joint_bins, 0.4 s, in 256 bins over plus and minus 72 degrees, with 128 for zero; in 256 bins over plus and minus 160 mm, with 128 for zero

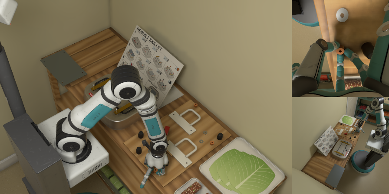R joints 32 32 133 0 15 24, 369 -192 26, 0 0 -100, 55 -83 0, 18, tips 0 -17 147, 113 -36 129, 10 14 147, -10 14 147, -113 -36 129. Torso joints 774. Base. Camera -269 -794 1556, 44 49 -75, 77 -64 4

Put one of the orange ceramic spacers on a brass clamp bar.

128 128 128 128 128 128 1 128 132 125 125 129 131 125 125 125 130 125 125 132 129 131 128 128 128 128
